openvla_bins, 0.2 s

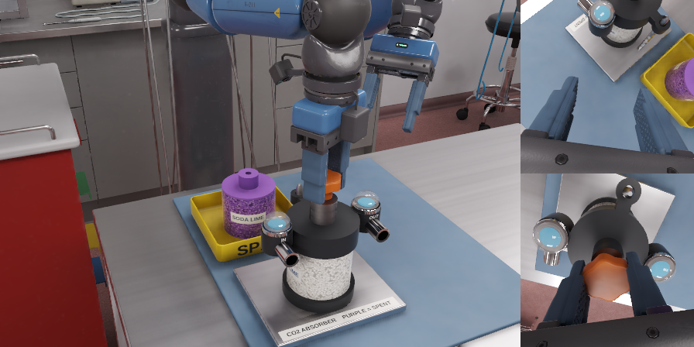R 84 15 714, 0 87 48, 63 -38 68, 39. L 191 -83 831, -27 96 -1, -88 -24 42, 59. Base. Camera 555, 0 -87 -49

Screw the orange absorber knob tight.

128 128 128 128 203 170 78 128 128 128 128 128 128 159 128 128 128
